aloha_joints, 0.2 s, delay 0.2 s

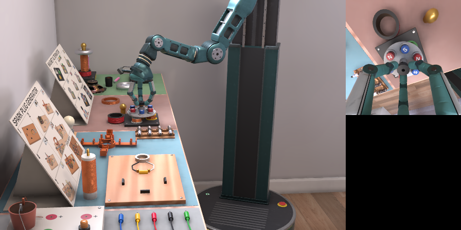R joints 51 25 84 12 -71 163, 412 -379 885, 1 0 -100, -83 56 -1, 26, tips 0 -22 152, 19 11 152, -18 10 153. Torso joints 720. Base. Camera 2236 277 1470, -91 -26 -31, -28 96 1
[0.897, 0.439, 1.473, 0.211, -1.239, 2.837, 0.18, 0.000, -0.022, 0.152, 0.019, 0.011, 0.152, -0.018, 0.010, 0.153, 0.720, 0.000, 0.000, 0.000]

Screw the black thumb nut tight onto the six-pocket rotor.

[0.986, 0.569, 1.245, 0.653, -1.553, 1.976, 0.20, 0.000, -0.025, 0.152, 0.021, 0.012, 0.151, -0.018, 0.011, 0.152, 0.720, 0.000, 0.000, 0.000]
